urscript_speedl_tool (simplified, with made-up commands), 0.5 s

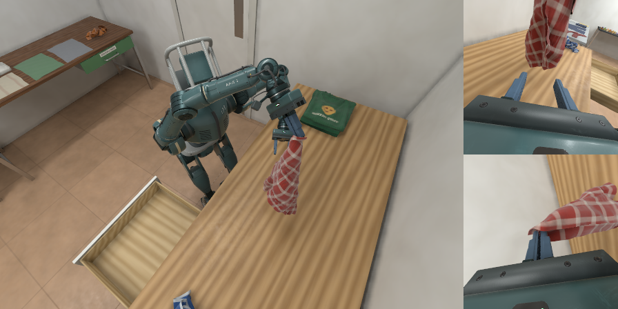R 185 489 411, 43 58 -69, -45 80 39, 3. L 224 883 622, -16 33 -93, -99 0 17, 55. Base. Camera 1902, -3 82 57, 100 4 0

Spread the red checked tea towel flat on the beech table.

right: speedl(in_tool([0.000, 0.000, 0.000, 0.00, 0.00, 0.00]), a=5)
right: rq_move(244)
left: speedl(in_tool([0.000, 0.000, 0.000, 0.00, 0.00, 0.00]), a=5)
left: rq_move(129)
set_base([0.000, 0.000, 0.000])
